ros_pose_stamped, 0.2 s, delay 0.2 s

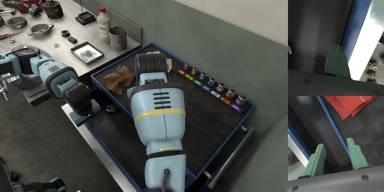R 530 -145 280, 2 10 -99, 96 -27 -1, 41. L 384 40 105, 1 0 -100, -100 1 -1, 0. Base. Camera 298 -381 761, 44 45 -78, 73 -69 1
right_pose: {position: {x: 0.5303, y: -0.1450, z: 0.2803}, orientation: {x: -0.794, y: -0.605, z: -0.039, w: 0.034}}
right_gripper: {position: 0.0405}
left_pose: {position: {x: 0.3838, y: 0.0399, z: 0.1047}, orientation: {x: -0.703, y: 0.711, z: -0.002, w: 0.002}}
left_gripper: {position: 0.0000}
base: {forward: 0.0000, left: 0.0000, turn_left: 0.000}

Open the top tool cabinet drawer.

right_pose: {position: {x: 0.5298, y: -0.1450, z: 0.2811}, orientation: {x: -0.795, y: -0.605, z: -0.039, w: 0.033}}
left_pose: {position: {x: 0.3593, y: 0.0410, z: 0.1038}, orientation: {x: -0.703, y: 0.712, z: 0.001, w: 0.001}}
base: {forward: -0.0001, left: 0.0000, turn_left: 0.000}
